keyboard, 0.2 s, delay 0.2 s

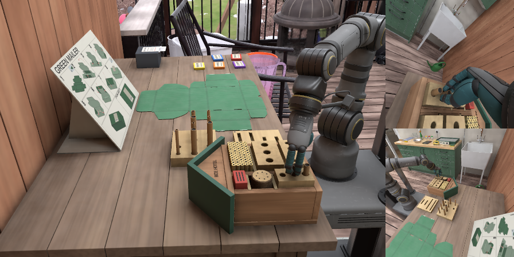R 201 434 593, -1 100 4, -49 3 -87, 8, tips 13 27 105, 18 47 105, 4 48 106. Base. Camera 1400, -2 49 87, 100 3 0

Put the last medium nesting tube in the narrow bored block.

> z13 thumb 0 -3 0 index 0 6 0 middle 0 6 0
